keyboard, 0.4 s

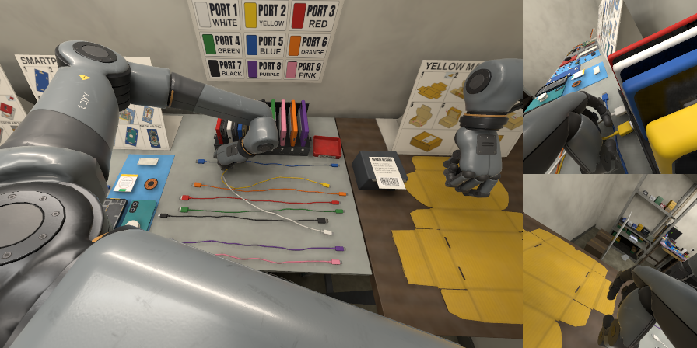R 464 406 236, 9 100 0, -11 1 -99, 13, tips 17 26 108, 26 67 109, 6 44 75, -13 40 67. L -107 560 407, -4 97 22, 100 2 9, 9, tips 17 -29 108, 26 -64 109, 6 -44 75, -13 -40 66. Base. Head 18 58. Camera 572, 0 84 54, 100 0 0

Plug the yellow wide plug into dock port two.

L> d1 f1 w3 x6 thumb 0 -4 0 index -1 5 0
